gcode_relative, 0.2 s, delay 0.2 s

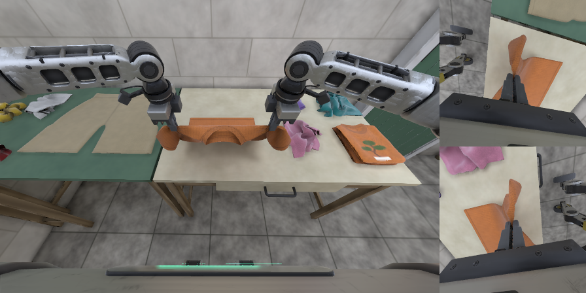R 467 -174 1002, 12 0 -99, -99 1 -12, 4. L 465 152 1002, 12 -1 -99, 99 -1 12, 3. Base. Head 0 52. Camera 115 0 1341, 62 0 -79, 0 -100 0

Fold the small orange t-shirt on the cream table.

T1 G91 G1 X-14.9 Y0.2 Z33.6 A0.1 B-1.9 C0.0 S0.0
T2 G91 G1 X-13.1 Y-0.3 Z33.3 A0.0 B-1.8 C0.0 S0.0
